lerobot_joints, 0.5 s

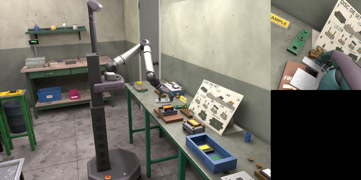R joints -7 63 -59 118 -57 -57 70, 451 -248 966, 3 1 -100, 96 -28 2, 74, tips 15 1 125, 21 90 125, 4 91 125, -13 91 122, -28 87 110. Torso joints 813. Base. Camera -168 -1754 1625, 22 92 -33, 97 -25 -4
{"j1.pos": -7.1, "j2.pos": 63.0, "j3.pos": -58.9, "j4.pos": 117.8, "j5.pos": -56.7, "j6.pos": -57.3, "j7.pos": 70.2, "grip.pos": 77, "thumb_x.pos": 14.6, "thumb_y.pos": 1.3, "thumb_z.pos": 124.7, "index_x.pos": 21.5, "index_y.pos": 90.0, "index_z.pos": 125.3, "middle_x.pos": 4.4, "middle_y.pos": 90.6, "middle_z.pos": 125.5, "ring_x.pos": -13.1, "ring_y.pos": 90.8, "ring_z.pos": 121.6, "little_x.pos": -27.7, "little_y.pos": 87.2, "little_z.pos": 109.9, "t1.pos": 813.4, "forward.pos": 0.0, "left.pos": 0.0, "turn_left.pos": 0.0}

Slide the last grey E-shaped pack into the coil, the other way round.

{"j1.pos": 18.1, "j2.pos": 72.3, "j3.pos": -59.2, "j4.pos": 87.5, "j5.pos": -71.7, "j6.pos": -72.7, "j7.pos": 67.9, "grip.pos": 62, "thumb_x.pos": 14.8, "thumb_y.pos": 35.3, "thumb_z.pos": 121.7, "index_x.pos": 21.0, "index_y.pos": 71.4, "index_z.pos": 124.3, "middle_x.pos": 4.5, "middle_y.pos": 80.6, "middle_z.pos": 125.0, "ring_x.pos": -12.5, "ring_y.pos": 86.4, "ring_z.pos": 121.7, "little_x.pos": -27.7, "little_y.pos": 88.8, "little_z.pos": 109.7, "t1.pos": 814.0, "forward.pos": 0.0, "left.pos": 0.0, "turn_left.pos": 0.0}
